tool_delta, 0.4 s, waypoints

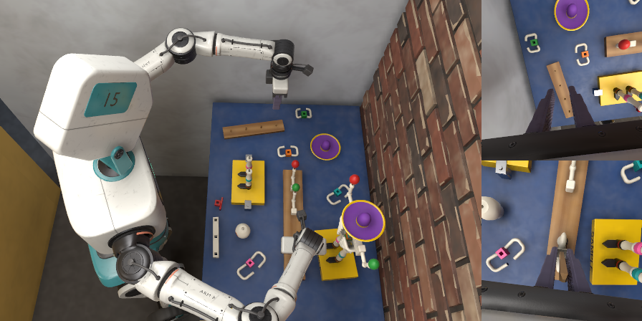R 198 1390 359, 0 99 17, 100 0 -4, 18. L 138 1258 850, 0 100 0, -3 0 -100, 30. Base. Camera 1474, 1 90 44, 100 -1 0

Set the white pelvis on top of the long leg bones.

R501500494500500500482
